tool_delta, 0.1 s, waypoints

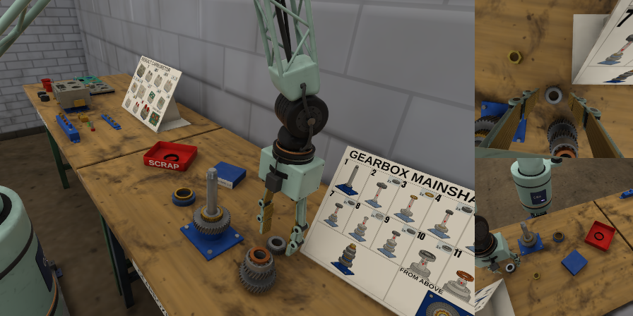R 135 532 539, 0 100 0, 64 0 -76, 80. Camera 578, 3 50 87, 100 -5 0

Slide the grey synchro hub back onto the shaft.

R500500517499500500500
